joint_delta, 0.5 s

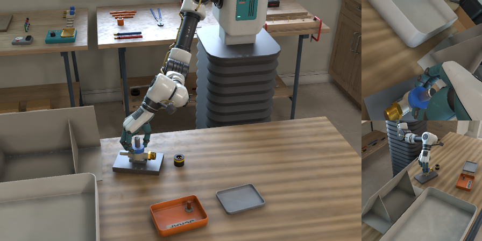R joints 29 23 79 -13 -90 62, 515 -492 80, 1 0 -100, 31 -95 0, 33, tips 11 22 124, 26 69 125, 6 72 125, -10 43 56, -22 42 51. Torso joints 386. Base. Camera 1709 -544 945, -83 14 -54, 17 99 0

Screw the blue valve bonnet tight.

R517488476470478544485t511543482i494478492m499476490r500500500l501499500 B500500500
